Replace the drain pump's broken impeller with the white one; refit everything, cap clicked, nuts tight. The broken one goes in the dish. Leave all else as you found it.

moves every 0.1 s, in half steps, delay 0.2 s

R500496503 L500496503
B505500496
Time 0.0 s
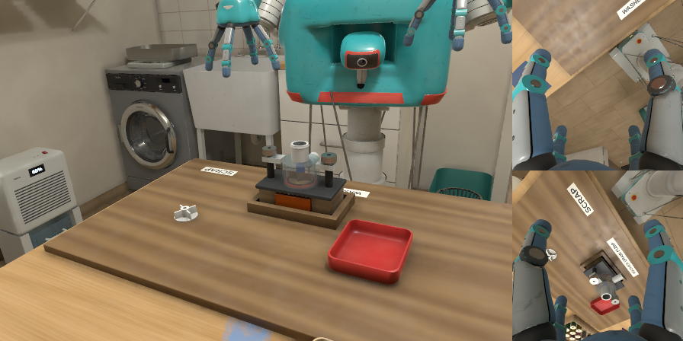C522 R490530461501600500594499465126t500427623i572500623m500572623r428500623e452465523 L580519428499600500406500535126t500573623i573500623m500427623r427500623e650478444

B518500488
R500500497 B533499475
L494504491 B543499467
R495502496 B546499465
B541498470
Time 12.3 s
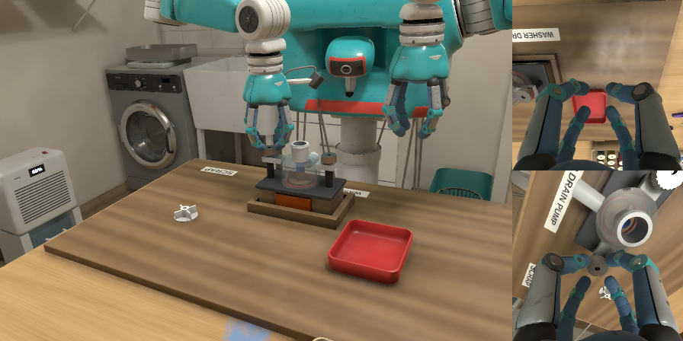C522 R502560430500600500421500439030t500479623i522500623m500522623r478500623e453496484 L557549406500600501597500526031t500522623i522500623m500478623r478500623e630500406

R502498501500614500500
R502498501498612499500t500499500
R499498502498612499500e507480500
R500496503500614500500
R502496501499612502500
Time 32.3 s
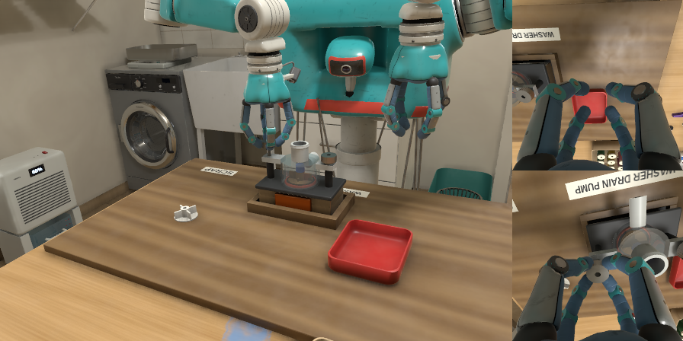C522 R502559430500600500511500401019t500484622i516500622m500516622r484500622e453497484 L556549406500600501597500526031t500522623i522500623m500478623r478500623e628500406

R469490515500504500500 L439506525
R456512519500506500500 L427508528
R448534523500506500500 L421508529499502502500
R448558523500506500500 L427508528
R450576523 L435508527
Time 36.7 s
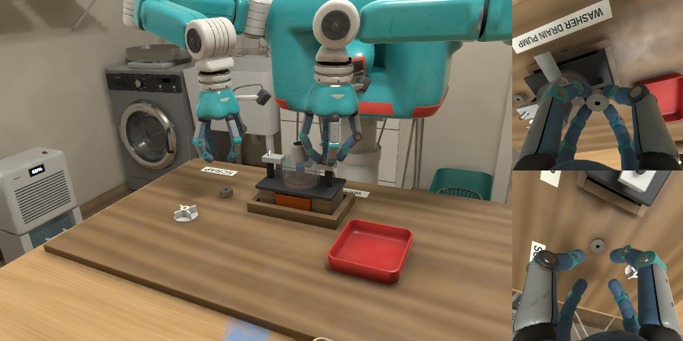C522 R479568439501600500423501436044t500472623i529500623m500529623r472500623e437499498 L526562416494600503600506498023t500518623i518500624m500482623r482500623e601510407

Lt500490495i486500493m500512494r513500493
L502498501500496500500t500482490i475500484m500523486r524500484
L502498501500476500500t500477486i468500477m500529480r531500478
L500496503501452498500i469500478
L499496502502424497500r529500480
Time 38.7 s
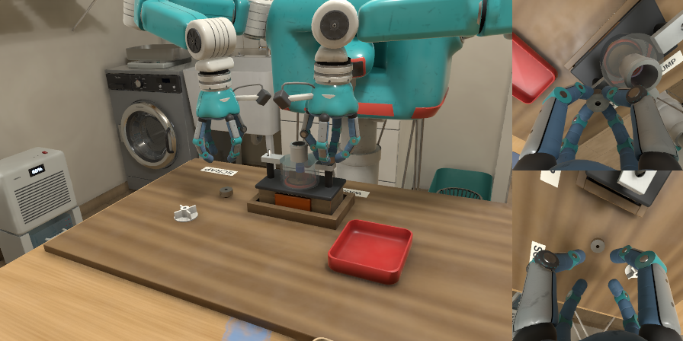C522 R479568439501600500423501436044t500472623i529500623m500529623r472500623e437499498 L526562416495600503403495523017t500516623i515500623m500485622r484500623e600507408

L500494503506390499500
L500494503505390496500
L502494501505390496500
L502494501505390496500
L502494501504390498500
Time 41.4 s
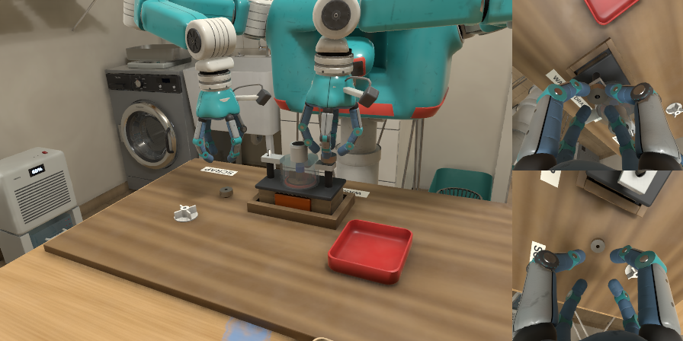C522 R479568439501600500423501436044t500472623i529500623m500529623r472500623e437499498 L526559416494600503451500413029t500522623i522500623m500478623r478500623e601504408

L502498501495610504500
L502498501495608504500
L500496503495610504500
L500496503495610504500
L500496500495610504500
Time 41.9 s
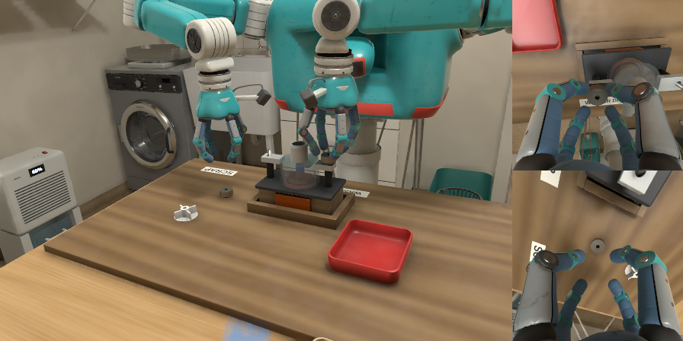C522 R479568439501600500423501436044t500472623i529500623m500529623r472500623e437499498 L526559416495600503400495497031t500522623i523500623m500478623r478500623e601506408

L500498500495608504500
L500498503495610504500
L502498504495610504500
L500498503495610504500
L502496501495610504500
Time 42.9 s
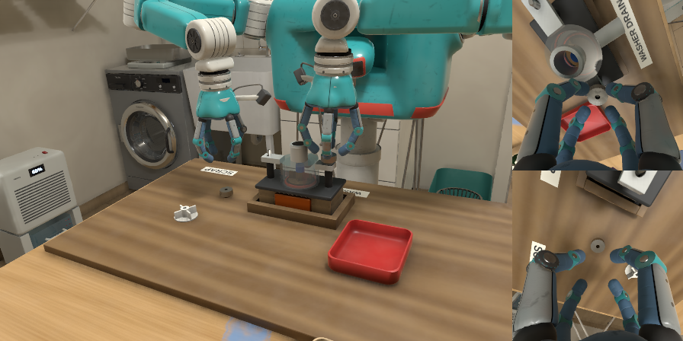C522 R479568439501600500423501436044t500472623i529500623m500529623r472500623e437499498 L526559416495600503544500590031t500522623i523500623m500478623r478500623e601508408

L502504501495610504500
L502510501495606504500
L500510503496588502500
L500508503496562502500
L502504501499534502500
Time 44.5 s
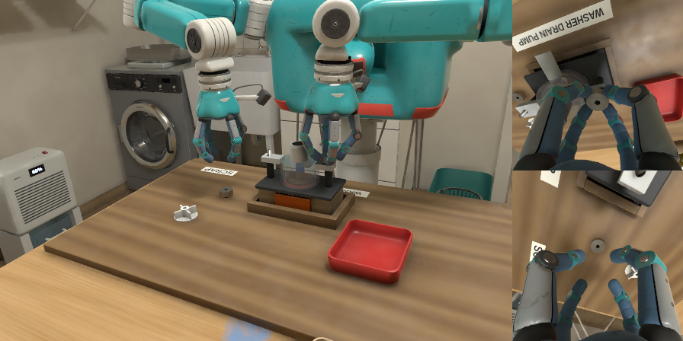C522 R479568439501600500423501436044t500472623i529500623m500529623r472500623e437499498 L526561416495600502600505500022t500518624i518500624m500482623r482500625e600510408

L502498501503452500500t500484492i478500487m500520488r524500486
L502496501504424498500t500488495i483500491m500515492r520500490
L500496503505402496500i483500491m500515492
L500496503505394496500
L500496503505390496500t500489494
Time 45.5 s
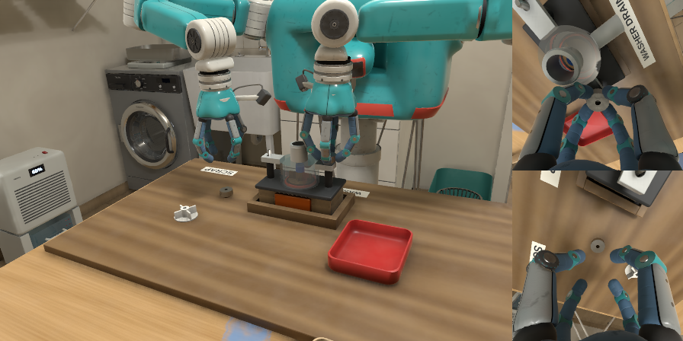C522 R479568439501600500423501436044t500472623i529500623m500529623r472500623e437499498 L526562416495600503511498599019t500517623i516500623m500484622r484500623e600510408

L500496503504390498500t500486493i480501489m500518490r522501488
L500496503504390498500t500485491i478501487m500520488r524501485
L500496503505390496500t500484491i477501486m500521487r525501484
L500494503505388496500i477501486r525501485
L500494503505390496500t500486493i480501489m500517491r522501488
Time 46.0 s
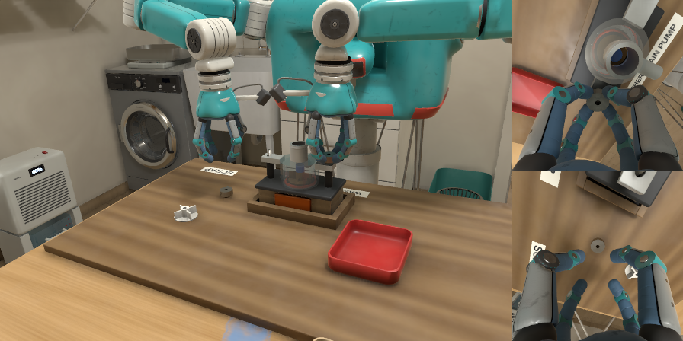C522 R479568439501600500423501436044t500472623i529500623m500529623r472500623e437499498 L526562416495600503420494560018t500517623i516500623m500484622r484500623e601509408

L500494503504390498500t500488494i482501491m500515493r519501490
L499494502504392498500i482501491m500515492r520501489e500492500
L499496502505392496500t500489494i484501492m500514493r519501490
L500496503507390498500t500488494i482501491m499516492r520501489
L500496503505388496500t500486492i480501489m499518490r522501487
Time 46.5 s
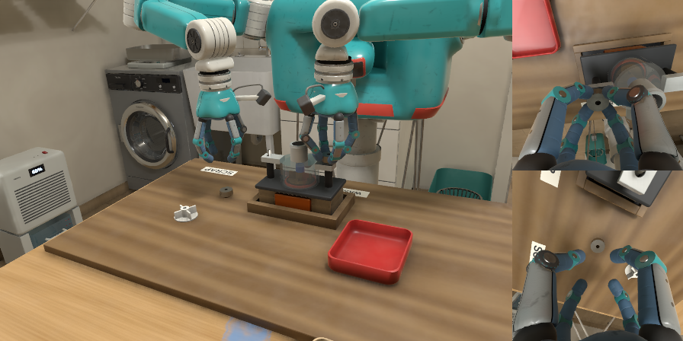C522 R479568439501600500423501436044t500472623i529500623m500529623r472500623e437500498 L526561416495600503407496463019t500517623i516500623m500484622r484500624e601508408

L500496503505390496500t500485491i478501487m499520488r524501485
L500494503505390496500t500486492i480501489m499518490r522501487
L500494503504390498500t500488494i483501491m499516492r520501489
L500494503504390498500t500486493i481501490m499518490r522501487
L500494503505394496500t500488494i483501491m499516492r520501489
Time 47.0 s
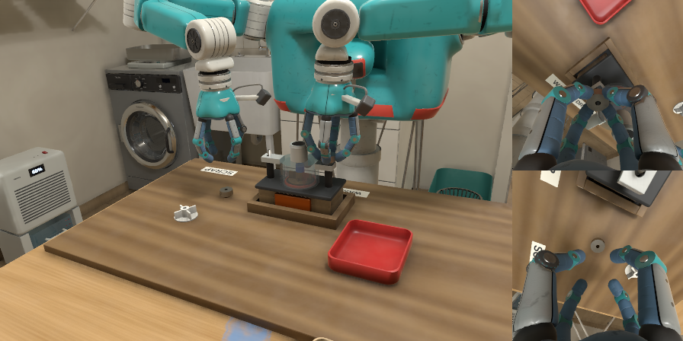C522 R479568439501600500423501436044t500472623i529500623m500529623r472500623e437499498 L526561416495600503484502401019t500516622i516500622m500484622r484500624e601507408

L502496501504412498500t500486493i481501490m499518490r522501487
L502496501503438500500t500485492i478501488m499520488r525501485
L502494501501466498500t500486493i481501490m499518490r522501487
Lt500489494i484502492m499515492r519501489
Lt500488494i483502491m499516491r520501489
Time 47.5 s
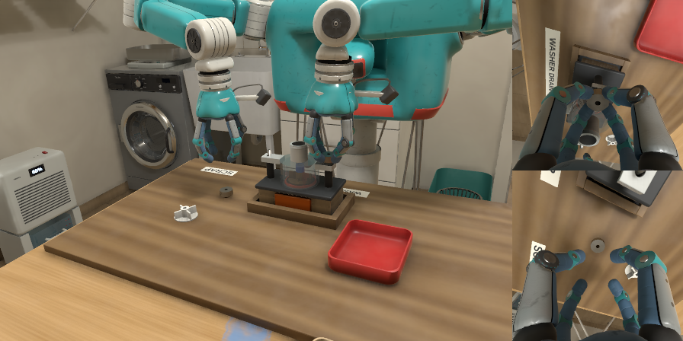C522 R479568439501600500423501436044t500472623i529500623m500529623r472500623e437499498 L526561416494600502556505417019t500516622i516500623m500484622r484500623e601506408

Lt500489494i484502492m499515492r519502490
Lt500492496i488501494m499512494r515501493
Lt500497499i496500498m500504498r505500498
L502494501500504500500t500501500i501500500m500499500r499500500
L502492501499524502500t500502500i502500500m500498500r498500500
L500488503498548503500t500503500i503500500m500497500r497500500
L500484503498574503500t500504500i503500500m500497500r497500500
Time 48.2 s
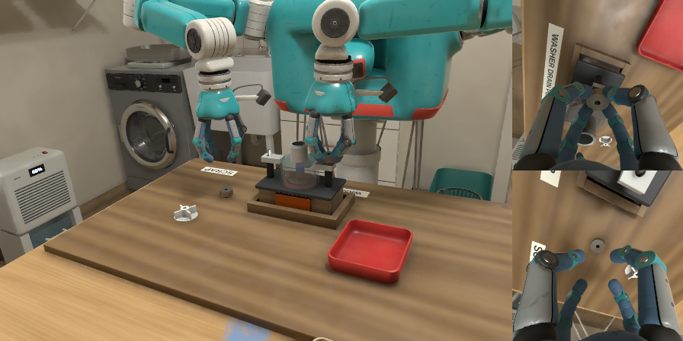C522 R479568439501600500423501436044t500472623i529500623m500529623r472500623e437499498 L526561416495600503557505418022t500518623i518500623m500482623r482500624e601505408

L500484503496598502500t500503500
L500488500495608504500i503500500m500498500r496500499
L502494501495610504500t500501500m500498500r497500499
L502498501495610504500
L500498503495608504500r499500500
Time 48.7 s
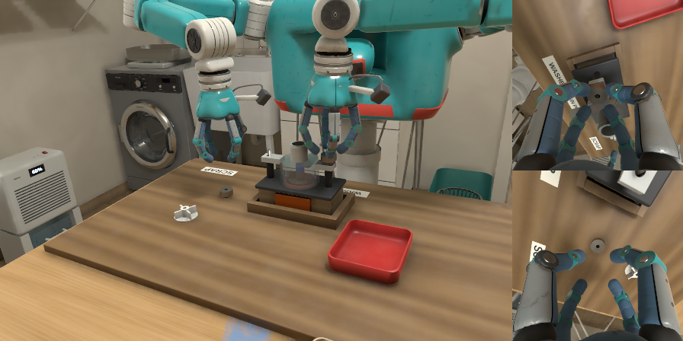C522 R479568439501600500423501436044t500472623i529500623m500529623r472500623e437499498 L526558416494600503490503401029t500522623i521500623m500479623r479500624e601505408

L500496503495610504500
L500496503495610504500
L502498501495610504500
L502498501495610504500
L502498501495610504500
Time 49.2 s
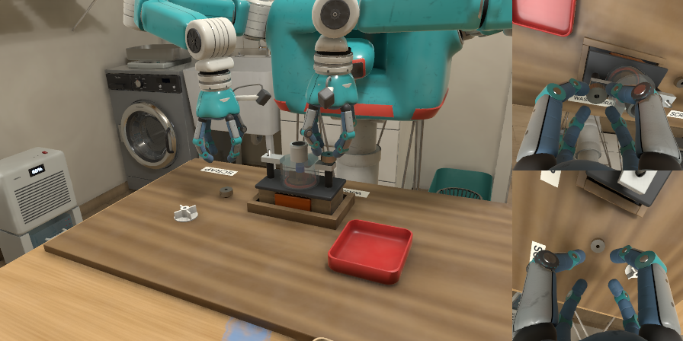C522 R479568439501600500423501436044t500472623i529500623m500529623r472500623e437499498 L526558416495600503406496467031t500522623i522500623m500478623r477500623e601507408

L500498503495610504500
L500496503496610505500
L500496503496610505500
L502498501495608504500
L500498503495610504500
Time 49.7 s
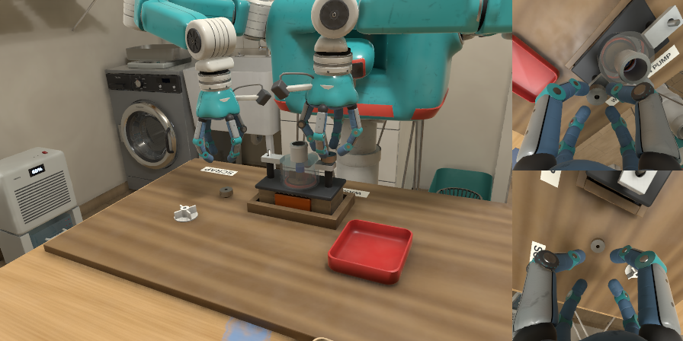C522 R479568439501600500423501436044t500472623i529500623m500529623r472500623e437499498 L526558416495600504424494564031t500522623i522500623m500478623r477500623e600509408

L499496502495610504500
L500496500495610504500
L502498501495610504500
L502498501495610504500
L502496501495608504500
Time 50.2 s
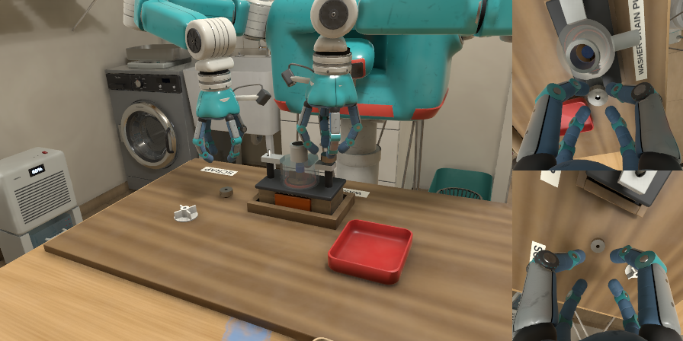C522 R479568439501600500423501436044t500472623i529500623m500529623r472500623e437499498 L526558416495600503506497600031t500522623i522500623m500478623r477500623e600509408

L500498503495608504500
L500504503495610504500
L500510503495608504500
L502512501496588505500
L502508501498562503500
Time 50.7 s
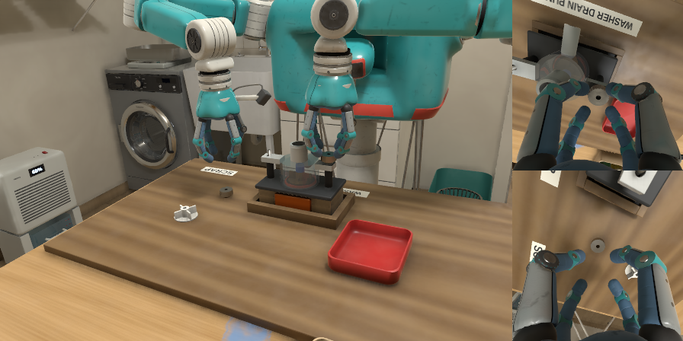C522 R479568439501600500423501436044t500472623i529500623m500529623r472500623e437499498 L526559416495600502593504537031t500522623i522500623m500478623r477500623e600511408

L502502501497532500500
hold
L502496501500502500500
L502496501
hold
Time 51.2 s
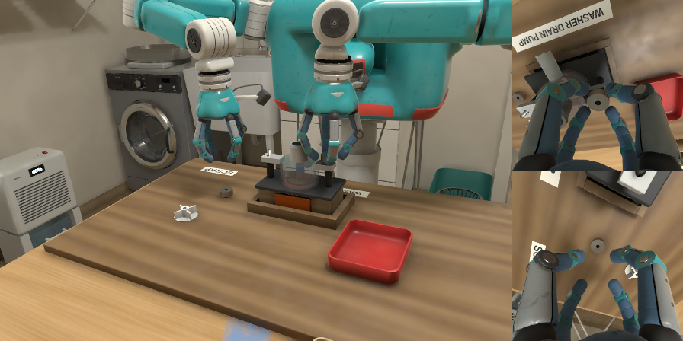C522 R479568439501600500423501436044t500472623i529500623m500529623r472500623e437499498 L526561416495600502600505499031t500522623i522500623m500478623r477500623e601512407

Lt500496500i496500500m500504500r505500500
L500498500i495500500
L500500500t500496500m500504500r505500500
L502500501500498500500t500496500i495500500m500505500r506500500
L500498503t500501500i499500500r506500500
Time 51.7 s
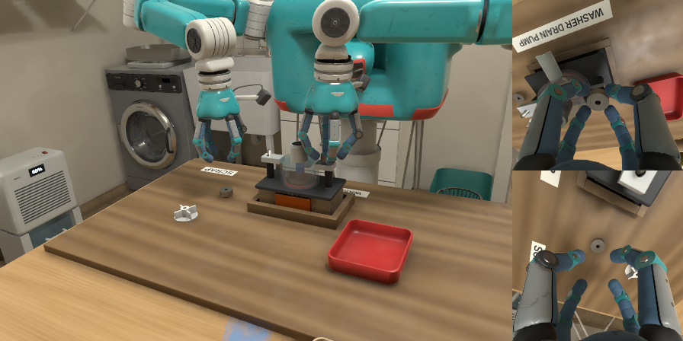C522 R479568439501600500423501436044t500472623i529500623m500529623r472500623e437499498 L526561416494600503600506499025t500519623i519500623m500481623r480500623e601512407

Lt500499499i498500499m500501499r502500499
L500498503500496500500t500493497i489500495m500510495r510500494
L502498501501476498500t500486493i481500490m500517490r518500489
L502498501503452500500i482500491m500516492
L500496503504424498500t500489495m500516492r517500491
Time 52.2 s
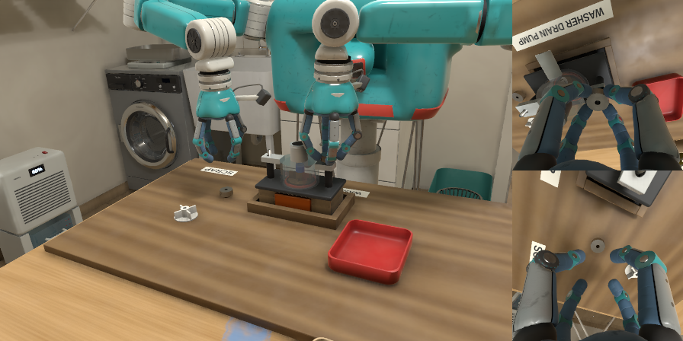C522 R479568439501600500423501436044t500472623i529500623m500529623r472500623e437499498 L526561416495600503600505503021t500518623i517500623m500483623r483500623e601512407

L500496503505402496500t500489495i483500491r517500491
L499496502505392496500m500516492
L500496503505390496500t500488494i482500490r518500490
L500496503504392498500m500517491
L500496503505390496500t500487493i480500489m500518490r520500489
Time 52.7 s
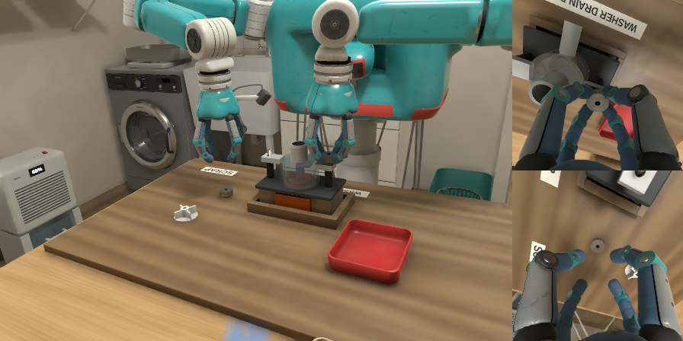C522 R479568439501600500423501436044t500472623i529500623m500529623r472500623e437499498 L526562416495600503566501575019t500517623i517500623m500484622r484500622e600512407

L500496503505390496500t500486492i479500488m500519489r521500488
L500496503505390496500m500520489
L500494503505390496500t500485492r522500487
L499494502505390496500i478500487m500521489r523500487
L499496502505388496500
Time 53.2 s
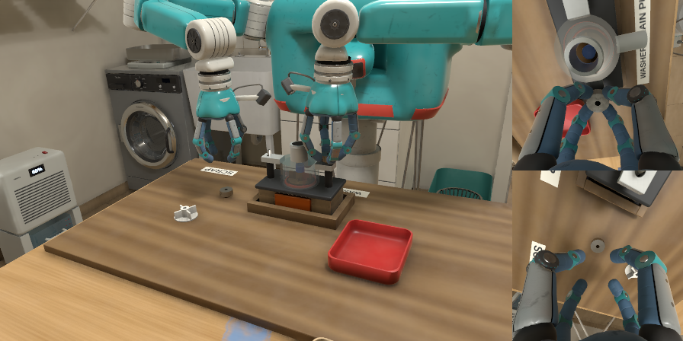C522 R479568439501600500423501436044t500472623i529500623m500529623r472500623e437499498 L526562416495600503470496595019t500517622i516500622m500484622r484500622e601512407

L500496503504390498500
L500494503504390498500
L499494502505390496500
L499496502505390496500
L499496502505388496500e500492500
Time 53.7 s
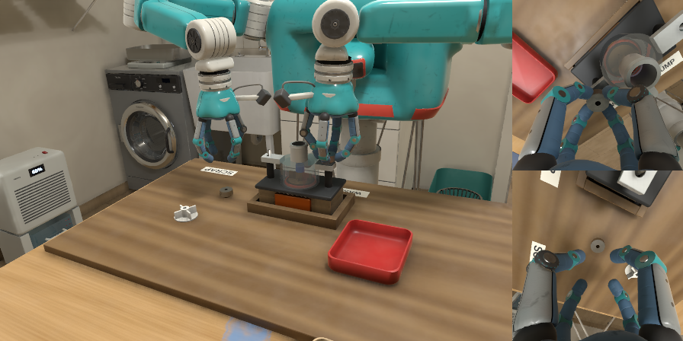C522 R479568439501600500423501436044t500472623i529500623m500529623r472500623e437499498 L526561416495600503403494523019t500517622i516500622m500484622r484500623e600511407

L500494503504390498500
L500494503504390498500
L499496502507392498500
L499496502507390498500
L499496502505390496500
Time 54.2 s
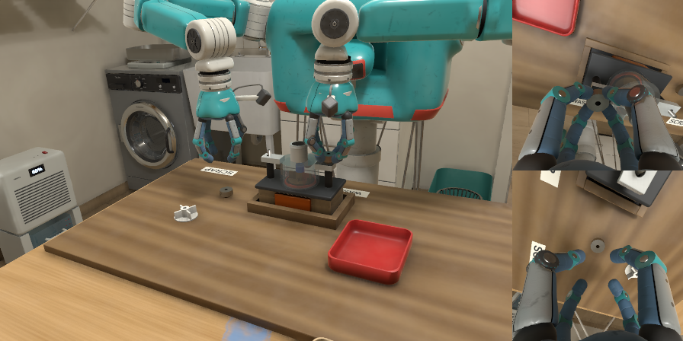C522 R479568439501600500423501436044t500472623i529500623m500529623r472500623e437500498 L526561416495600503430498429019t500516622i516500622m500484622r484500623e601510407

L502496501505390496500
L502496501504390498500
L499496502504394498500i478501488m500521488r523501486
L500496500504412498500
L502496501502436497500
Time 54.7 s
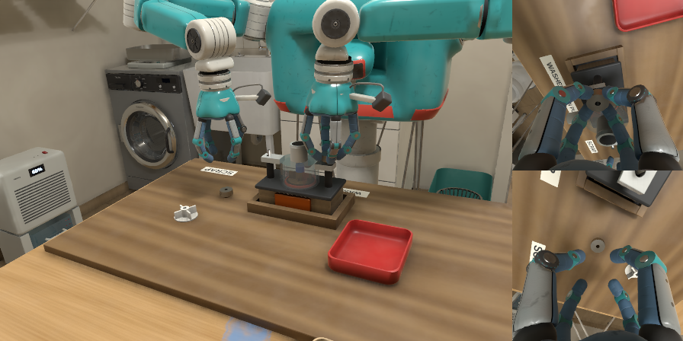C522 R479568439501600500423501436044t500472623i529500623m500529623r472500623e437500498 L526561416494600503525504403019t500516622i516500622m500484622r484500623e601509407

L502496501501466498500
hold
hold
Lt500488494i483501491m500517491r518501490
L502494501500504500500t500496498i494500497m500506497r507500497
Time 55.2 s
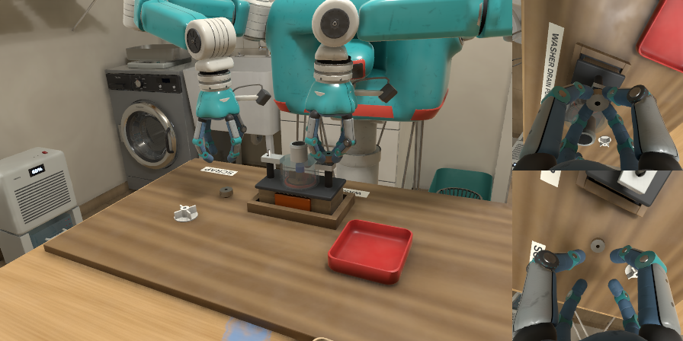C522 R479568439501600500423501436044t500472623i529500623m500529623r472500623e437500498 L526561416495600503560505421019t500516622i516500622m500484622r484500623e601509407

L502492501499524502500t500501500i501500500m500499500r499500500
L500488503498550503500t500502500i502500500m500498500r498500500
L500482503496580502500t500503500i503500500m500497500r497500500
L502480501495602504500t500503500i503500500r497500500
L500488503495610504500m500497500r496500500
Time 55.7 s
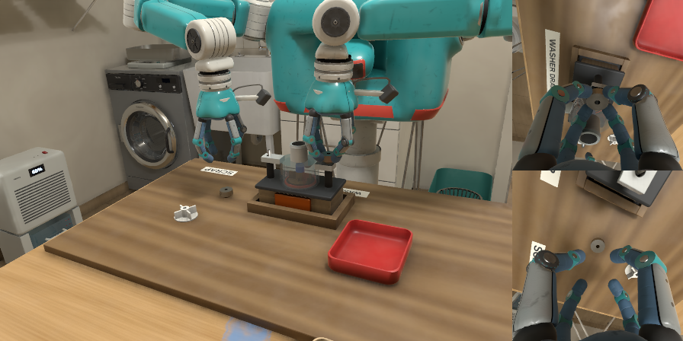C522 R479568439501600500423501436044t500472623i529500623m500529623r472500623e437500498 L526560416494600503537505407023t500518623i518500623m500482623r482500623e601508407

L502496501495612504500t500502500i502500500m500497500
L502498501495614504500i502500500
L500498503495614504500t500501500
L500498503495614504500r499500500
L502496501495614504500t500501501
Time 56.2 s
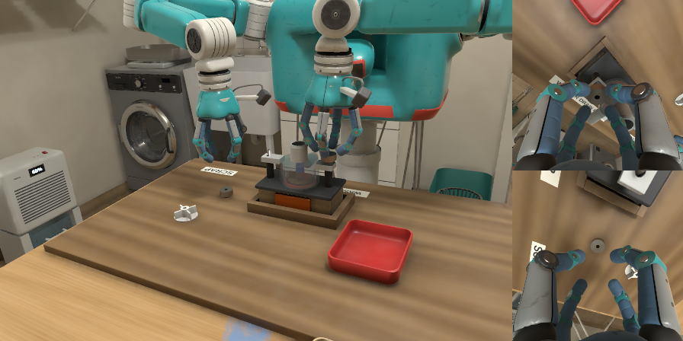C522 R479568439501600500423501436044t500472623i529500623m500529623r472500623e437500498 L526558416495600503439499421030t500521623i522500623m500478623r478500623e601509407

L502496501494614505500
L500498503494614505500
L499498502495614504500
L500496500495614504500
L502496501495614504500
